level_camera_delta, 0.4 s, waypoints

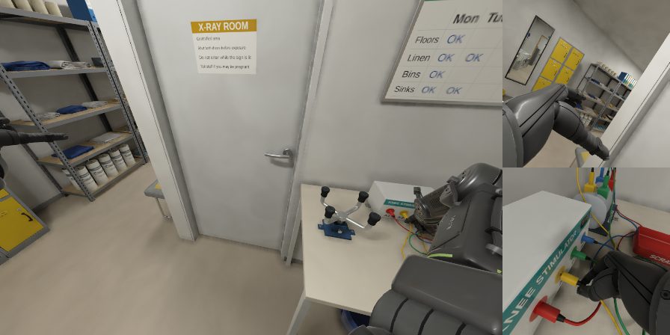R 648 562 454, -12 85 51, 95 25 -21, 0, tips 12 32 105, 14 44 106, 5 36 63, -8 34 56, -18 33 50. L -402 110 293, 2 18 98, 97 23 -6, 81, tips 13 10 103, 18 -89 104, 3 -89 105, -11 -90 102, -24 -88 86. Base. Head -28 33. Camera 604, 0 55 84, 100 0 0

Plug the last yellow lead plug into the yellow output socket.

R500500500t502514495i503485494m501500496r500500497l501500498 L500500500500500500500 B500500500 E501501
